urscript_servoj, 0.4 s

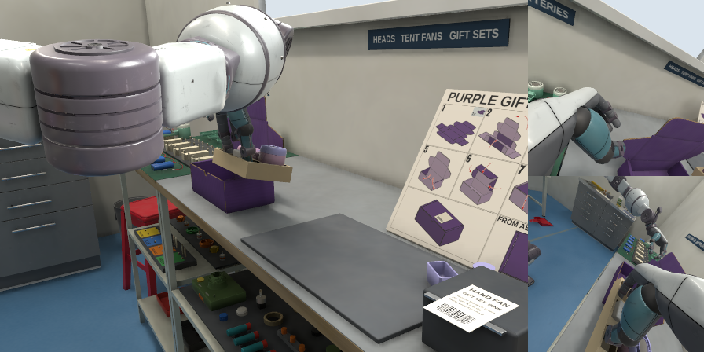R joints 104 57 -70 103 108 -71 -48, 687 -194 152, 3 -1 -100, 0 100 -1, 40, tips 22 17 153, 21 99 155, 8 56 79. L joints 108 65 -86 105 84 -22 66, 810 200 185, 10 -81 -58, -99 -12 0, 30, tips 22 -33 153, 30 -83 155, 6 -83 154. Torso joints 391. Base. Camera 283 -1086 368, 44 86 -26, 88 -47 -6
servoj([1.8174, 0.9862, -1.2275, 1.8036, 1.8821, -1.2368, -0.8433]) # right
rq_move(169) # right
set_thumb([0.022, 0.017, 0.153]) # right
set_index([0.021, 0.099, 0.155]) # right
set_middle([0.008, 0.056, 0.079]) # right
servoj([1.8904, 1.1357, -1.5052, 1.8252, 1.4709, -0.3787, 1.1446]) # left
rq_move(191) # left
set_thumb([0.022, -0.033, 0.153]) # left
set_index([0.030, -0.083, 0.155]) # left
set_middle([0.006, -0.083, 0.154]) # left
set_torso([0.391])
set_base([0.000, 0.000, 0.0000])

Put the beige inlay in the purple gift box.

servoj([1.8378, 0.8461, -1.2647, 1.8327, 1.7596, -1.1595, -0.6918]) # right
rq_move(201) # right
set_thumb([0.023, 0.040, 0.150]) # right
set_index([0.024, 0.074, 0.151]) # right
servoj([1.8884, 1.1361, -1.5059, 1.8256, 1.4692, -0.3758, 1.1450]) # left
set_index([0.030, -0.084, 0.155]) # left
set_middle([0.006, -0.083, 0.155]) # left
set_base([0.000, 0.000, 0.0002])
